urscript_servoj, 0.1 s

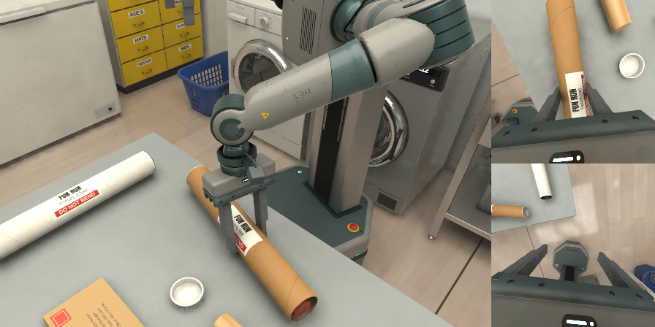R joints 109 7 -67 86 -71 115 -93, 520 42 322, 0 0 -100, 0 -100 0, 128. L joints -51 125 31 95 102 -70 -58, 583 529 26, -2 17 -98, 100 8 0, 59. Torso joints 619. Camera 823 992 636, -36 -69 -63, -89 45 0
servoj([1.9103, 0.1145, -1.1710, 1.4950, -1.2356, 2.0105, -1.6170]) # right
rq_move(0) # right
servoj([-0.8821, 2.1792, 0.5406, 1.6664, 1.7718, -1.2178, -1.0043]) # left
rq_move(138) # left
set_torso([0.619])

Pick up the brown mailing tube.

servoj([-0.8816, 2.1784, 0.5407, 1.6643, 1.7743, -1.2198, -1.0081]) # left
rq_move(217) # left
